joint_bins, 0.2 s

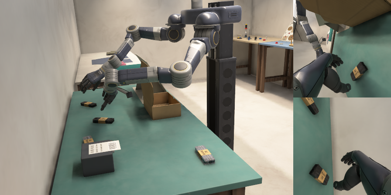R joints 36 91 -120 81 22 -32 48, 670 -202 111, 49 -39 -78, 74 66 14, 70, tips 15 4 124, 21 89 126, 4 89 125, -12 90 122, -27 90 109. L joints 37 67 -77 57 114 -70 -123, 600 117 105, 46 -33 -82, 49 87 -7, 70, tips 15 -4 124, 21 -89 125, 4 -90 125, -12 -90 121, -28 -92 108. Torso joints 563. Base. Camera 695 1419 533, -22 -93 -30, -96 25 -7

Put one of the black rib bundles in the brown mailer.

123 136 113 117 161 146 114 186 128 128 128 128 128 128 128 128 128 128 128 128 128 128 128 128 128 128 129 128 128 128 187 128 128 128 128 128 128 128 128 128 128 128 128 128 128 128 128 128 128 128
